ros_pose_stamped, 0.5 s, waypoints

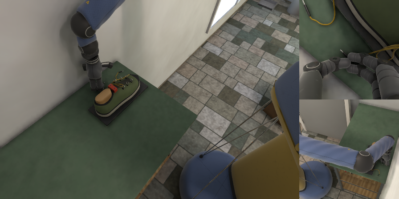R 826 -352 13, 1 1 -100, -13 99 1, 0, tips 0 -8 158, 15 6 160, -15 4 160. Base. Camera 585 218 792, -2 -54 -84, -100 -4 5
pose: {position: {x: 0.8255, y: -0.3522, z: 0.0135}, orientation: {x: -0.065, y: 0.998, z: 0.004, w: 0.003}}
gripper: {position: 0.0000}
thumb: {thumb_x: 0.0000, thumb_y: -0.0079, thumb_z: 0.1584}
index: {index_x: 0.0152, index_y: 0.0059, index_z: 0.1604}
middle: {middle_x: -0.0152, middle_y: 0.0041, middle_z: 0.1602}
base: {forward: 0.0000, left: 0.0000, turn_left: 0.000}

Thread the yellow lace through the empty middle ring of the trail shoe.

pose: {position: {x: 0.8257, y: -0.3516, z: 0.0212}, orientation: {x: -0.065, y: 0.998, z: 0.004, w: 0.003}}
thumb: {thumb_x: 0.0000, thumb_y: -0.0056, thumb_z: 0.1569}
index: {index_x: 0.0152, index_y: 0.0026, index_z: 0.1586}
middle: {middle_x: -0.0152, middle_y: 0.0021, middle_z: 0.1594}
base: {forward: 0.0000, left: 0.0001, turn_left: 0.000}
